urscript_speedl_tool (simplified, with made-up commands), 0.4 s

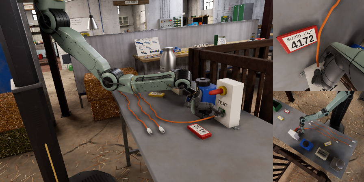R 343 435 753, 86 46 -22, -20 71 68, 14, tips 23 33 129, 23 80 130, 8 52 87, -14 49 76. Base. Camera 482, -3 34 94, 100 9 0

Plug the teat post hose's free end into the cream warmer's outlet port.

speedl(in_tool([-0.015, -0.003, -0.038, 0.00, 0.01, 0.00]), a=5)
rq_move(218)
set_thumb([0.000, 0.004, -0.003])
set_index([0.000, -0.002, 0.000])
set_middle([0.000, 0.000, 0.000])
set_ring([0.001, -0.001, 0.003])
set_base([-0.001, 0.000, -0.003])
